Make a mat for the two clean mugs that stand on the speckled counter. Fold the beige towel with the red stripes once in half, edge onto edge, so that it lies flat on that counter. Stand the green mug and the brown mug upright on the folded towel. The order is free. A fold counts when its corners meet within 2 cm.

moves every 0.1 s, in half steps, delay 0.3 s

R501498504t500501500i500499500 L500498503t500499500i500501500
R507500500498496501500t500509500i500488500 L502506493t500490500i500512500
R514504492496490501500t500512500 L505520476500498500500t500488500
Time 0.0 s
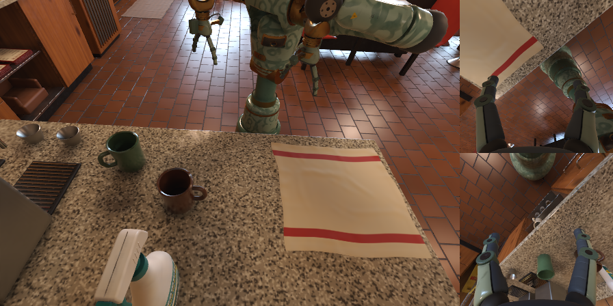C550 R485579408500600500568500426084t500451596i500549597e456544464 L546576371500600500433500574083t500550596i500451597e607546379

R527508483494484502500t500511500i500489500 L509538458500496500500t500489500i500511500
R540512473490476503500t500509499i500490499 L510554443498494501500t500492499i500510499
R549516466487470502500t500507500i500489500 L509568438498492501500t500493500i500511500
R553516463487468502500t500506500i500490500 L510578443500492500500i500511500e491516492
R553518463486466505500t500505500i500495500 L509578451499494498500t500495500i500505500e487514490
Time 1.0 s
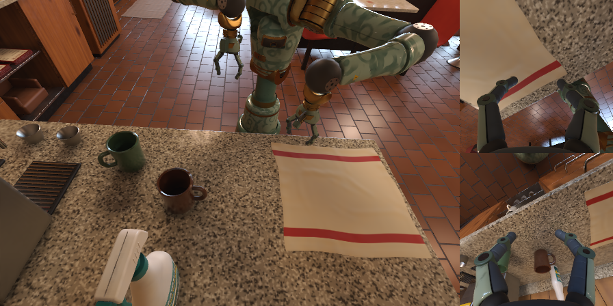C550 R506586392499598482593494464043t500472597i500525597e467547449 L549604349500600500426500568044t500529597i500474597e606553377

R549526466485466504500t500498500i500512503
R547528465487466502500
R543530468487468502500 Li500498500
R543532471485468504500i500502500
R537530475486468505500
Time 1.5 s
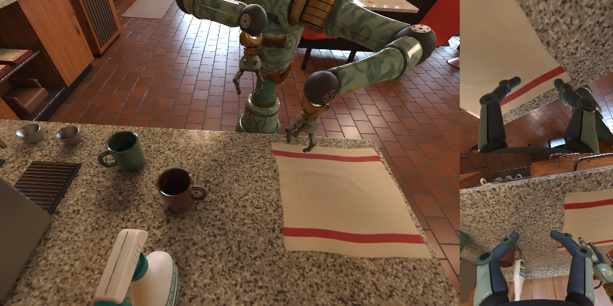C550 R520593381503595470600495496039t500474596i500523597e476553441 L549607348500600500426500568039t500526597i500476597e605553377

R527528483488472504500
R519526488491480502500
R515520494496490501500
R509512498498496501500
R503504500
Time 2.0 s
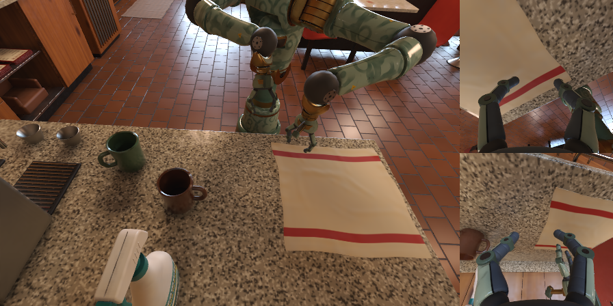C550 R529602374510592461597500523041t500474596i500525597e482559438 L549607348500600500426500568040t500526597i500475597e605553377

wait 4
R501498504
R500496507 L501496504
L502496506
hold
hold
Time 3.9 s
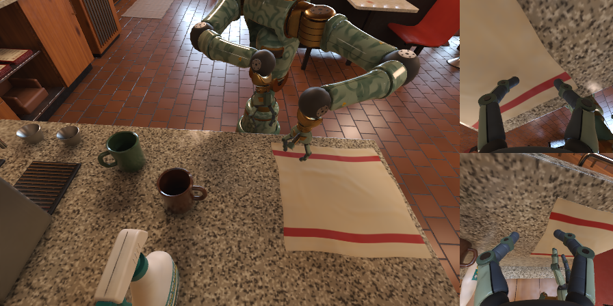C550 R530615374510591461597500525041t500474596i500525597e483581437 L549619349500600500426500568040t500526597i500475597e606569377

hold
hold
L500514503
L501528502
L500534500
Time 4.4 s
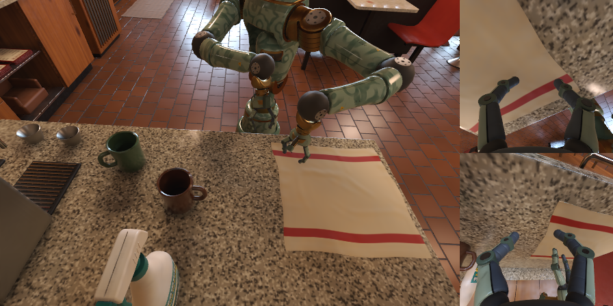C550 R530616374510591461597500525041t500474596i500525597e483584437 L549619349500600500426500568040t500526597i500475597e606572377

L498536501
L500534503
L501528502
L500522503
L500516503
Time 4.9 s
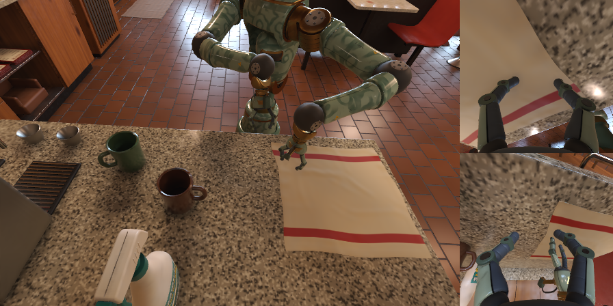C550 R530616373510591461597500525041t500474596i500525597e483584437 L549629348500600500426500568040t500526597i500475597e605574376

L500510503
L500508503
L501508502
L501508502
hold
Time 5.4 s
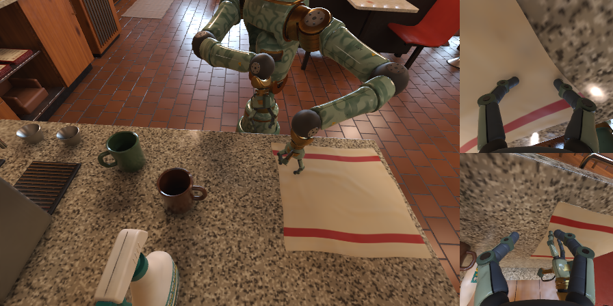C550 R530616374510591461597500525041t500474596i500525597e484584437 L549632348499600500426500568040t500526596i500475596e604575376

Lt500499500
hold
L500506503
L500502503i500499501
hold
Lt500499501i500499502
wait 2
L500504503
L490502503500498500500
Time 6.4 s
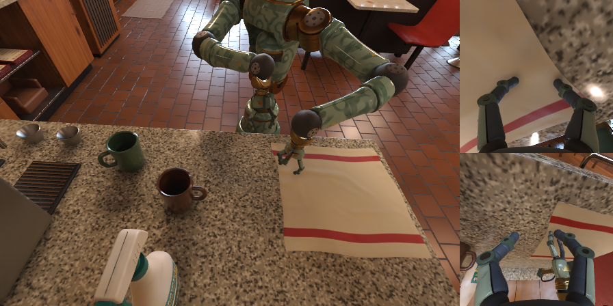C550 R530616374510591461597500525041t500474596i500525597e484584437 L549632348500600500426500568040t500525597i500475597e604575376

L476502501500494500500
L458502501500492500500
L444502502500492500500t500501500i500502500
L437500502500490500500
L436500501501488502500t500502500i500503500
L436500501501488502500i500503500
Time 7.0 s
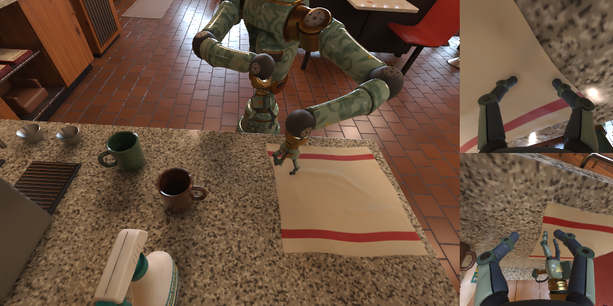C550 R530616373510591461597500525041t500474596i500525597e484584437 L542632348500600499423500564041t500524597i500472597e597578373

L436500501500490500500
L434500502500490500500
L434500502500488500500t500501500i500502500
L436500501500488500500
L436500501500490500500
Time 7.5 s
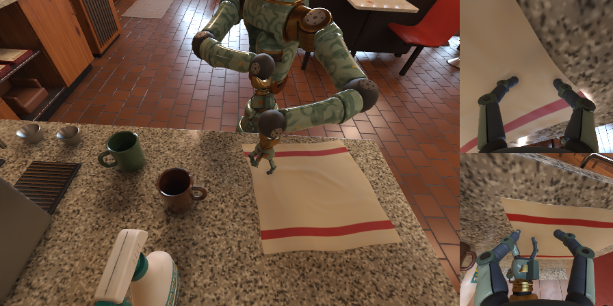C550 R530616374510591461597500525041t500474596i500525597e484584437 L525632347500600500417500556040t500526597i500474597e582584369

L437500502500490500500i500502500
L441500501500490500500
L456500501500492500500
L470500503498494501500i500501500
L485500504t500501499
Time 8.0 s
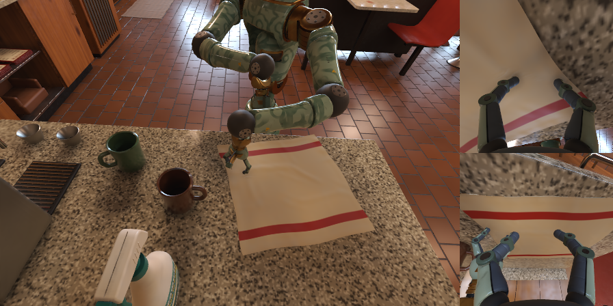C550 R530616374510591461597500525041t500474596i500525597e484584437 L507632346500600500412500547040t500526597i500475597e565586369

hold
hold
L500498503t500499500
R500500503 L501496502
R500508503 L508482497t500499501i500500501
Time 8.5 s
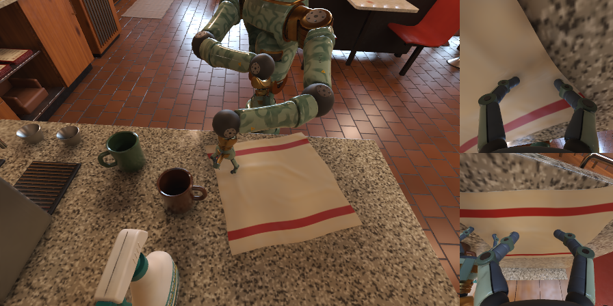C550 R530616373510591461597500525041t500474596i500525597e484584437 L502632346500600500410500544040t500527596i500476597e561587370

R500516503 L517466490500498500500i500499500
R501516502 L532460476496486501500
R501512502 L546460461490474500500
R501506504 L560466450487470500500
L568472444487468502500
L570478440487468502500
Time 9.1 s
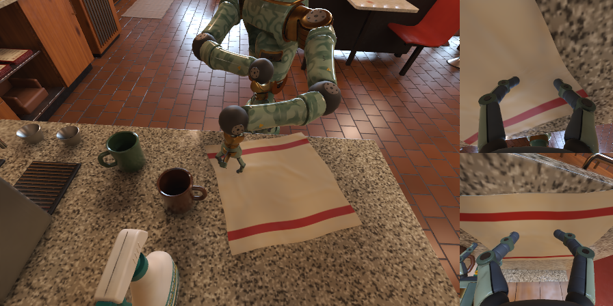C550 R530620373510591461597500525041t500474596i500525597e484586438 L508625340500600496406501535040t500526597i500475597e566583368

L572482436486468501500
R500498503 L572486436486468501500e526484498
L573490438488466501500
L572494439488468501500
L569498442487470500500
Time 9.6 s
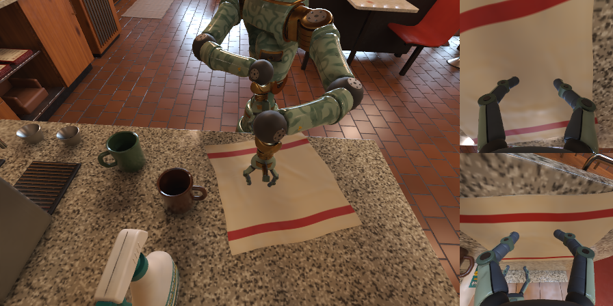C550 R530620373510591461597500525041t500474596i500525597e484586438 L528619322502599484400503504040t500526597i500475597e577579368

L559502449488474501500
L546502461491478502500
L534502475493486500500
L522502486
L511500494
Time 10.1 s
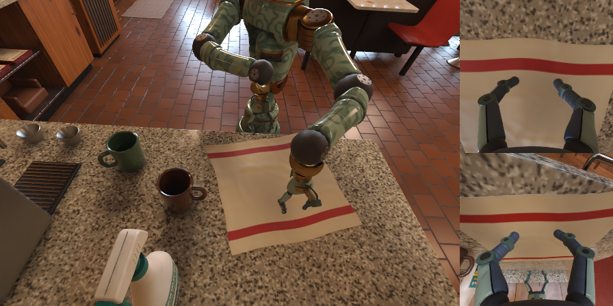C550 R530620373510591461597500525041t500474596i500525597e484586438 L545619306506597475403500477040t500526597i500475597e580578368

L501498502500500500500
hold
hold
hold
R500512503 L498510504
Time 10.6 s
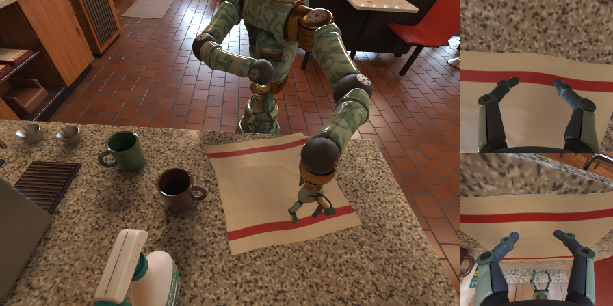C550 R530620373510591461597500525041t500474596i500525597e484586438 L548620303507596474403500475040t500526597i500475597e580578368

R498524501 L497524502
R498532501 L495530504
R498534501 L495532504500502500500
R498530501 L495530504
R498526501500502500500 L496526505
R498520501 L498518504
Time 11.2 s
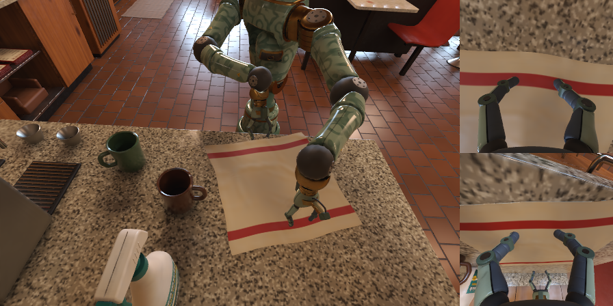C550 R529627373510591461597500525041t500474596i500525597e485589439 L547627303507596474403500475040t500526597i500475597e578581368

R500514503 L498512504497502500500
R500508503 L499508506
R500506503 L501504504500500500500
hold
hold
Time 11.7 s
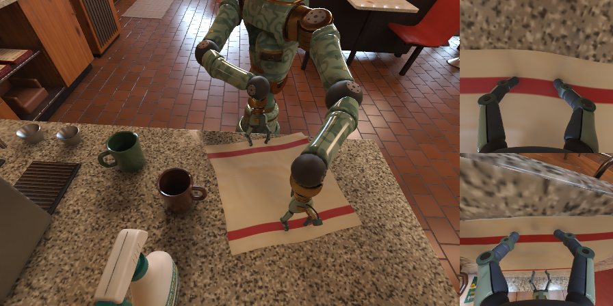C550 R529632372510591461597500524041t500474596i500525597e485592439 L546632303507596473403500476040t500526597i500475597e577583369

Rt500505500i500495500 Lt500495500i500505501
Li500505500
Lt500495500
Rt500505500i500495500 Lt500495500i500505500
Rt500505500i500495500 Lt500495500i500505500
Lt500495500i500505500
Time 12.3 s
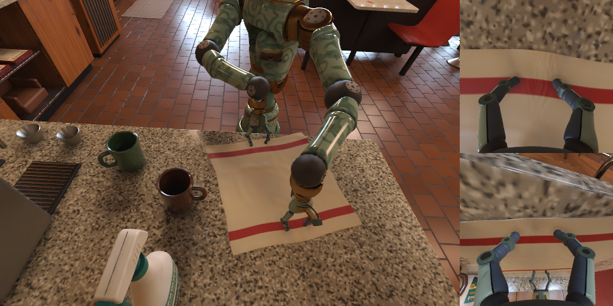C550 R529632372510591461597500524037t500476596i500524596e486592439 L546632303507596473403500476035t500523597i500477597e576583369

Rt500505500i500495500 Lt500495500i500505500
Rt500505500 Lt500495500i500505500
Rt500505500i500496500 Lt500495500i500505500
Rt500501500i500499500 Lt500495500i500504500
Rt500514495i500481493 Lt500495500i500504500
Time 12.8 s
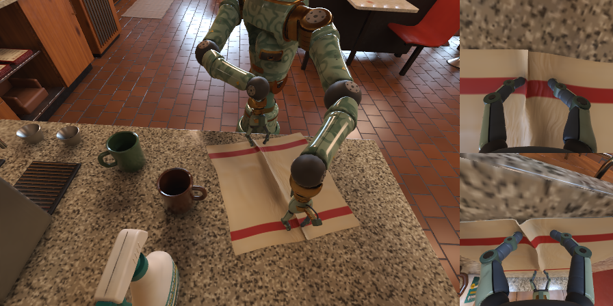C550 R529632372510591460597500524030t500479597i500520596e486592439 L546632303506596473403500476024t500518597i500483597e576583369

Rt500526487i500467480 Lt500495500i500504500
R501502504t500532479i500462468 Lt500495500i500504500
Rt500522487i500474480 Lt500495500i500505500
Rt500515493i500485494 Lt500495500i500505500
Rt500509498i500493500 Lt500495500i500505500
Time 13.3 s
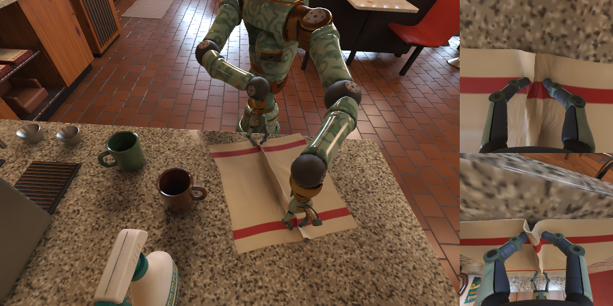C550 R529633372510591461597500524000t500492592i500503590e486592439 L546632303506596473403500476013t500512597i500488597e576583369

Rt500510496i500491498 Lt500495500i500505500
Rt500515492i500487493 Lt500495500i500505500
Rt500519489i500482489 Lt500495500i500505500
Rt500521486i500479485 Lt500494500i500506500
Rt500524484i500476481 Lt500496499i500505499
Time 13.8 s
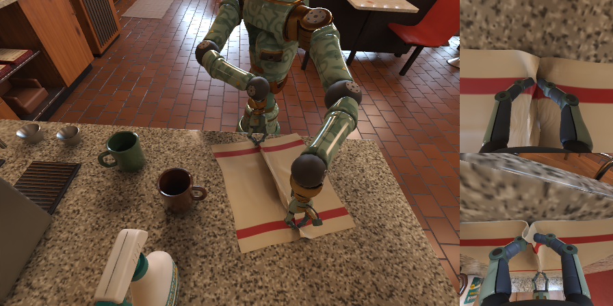C550 R529632373510591461597500524000t500491595i500501591e486592439 L546632303507596473403500476001t500505597i500493597e576583369

Rt500526480i500474476 Lt500485492i500521488
Rt500526479i500472474 Lt500474480i500535470
Lt500469470i500539454
Rt500526479 Lt500469471
Li500539455
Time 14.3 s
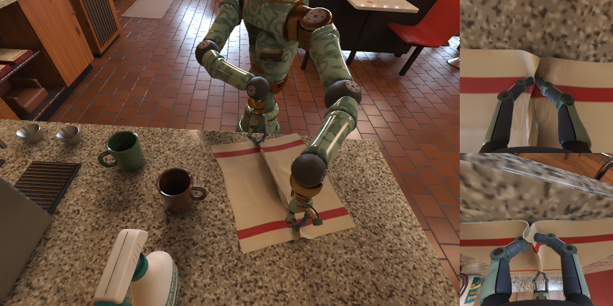C550 R529632373510591461597500524000t500492595i500501591e486592439 L546632303507596473403500476000t500503597i500493598e576583369

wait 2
R498490501 L497494502498500501500
R496478501 L494480502495500504500
R489460498t500524482i500474478 L490460500492500506500t500471475i500538460
R480442497t500519489i500481488 L483442498489502508500t500477483i500534473
R467426492t500513494i500489495 L468426494486502511500t500482489i500527483e496474495
R456416485 L457416489484502512500e486468495
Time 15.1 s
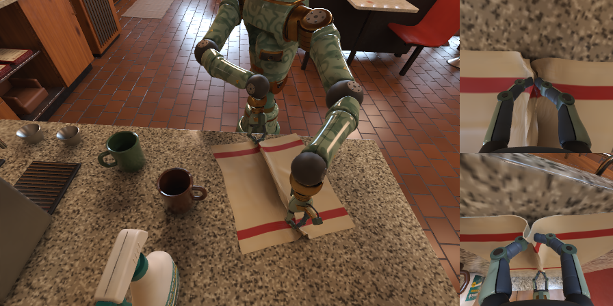C550 R528628372510591461597500524000t500492595i500501591e484590439 L545628302504595470403497476000t500503597i500493598e578582368

R446414481i500488494 L448414484482502513500
R439416478498500501500t500514493 L441416481481502514500
R436422478i500487494 L436424481481504514500
R436432478 L437434479482502513500
R442446479 L444446482486502511500
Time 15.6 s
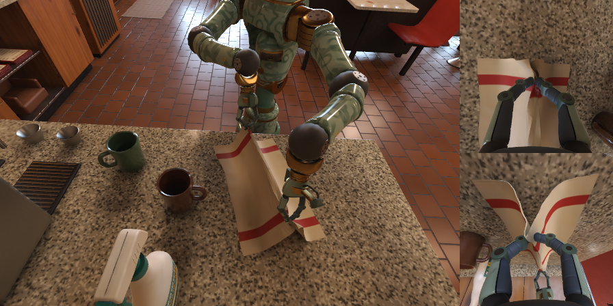C550 R515606366510591461597500524000t500492596i500501592e480578438 L532606298493589456404482480000t500504597i500494598e574575367

R450460483t500515492i500487493 L452460486487502510500
R464474489 L463472490490502507500
R476484495 L476482495494500505500
R487490500 L490492503
L498496507498500501500
